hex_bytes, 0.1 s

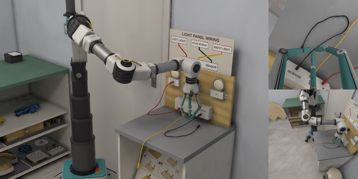R 305 852 1833, 2 100 4, -81 0 59, 11, tips 0 -13 198, 10 6 198, -10 6 198. Base. Camera 927, 0 35 94, 100 0 0

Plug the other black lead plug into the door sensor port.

82A7B487D7FE823820E3A800800800800800800800800800800800800
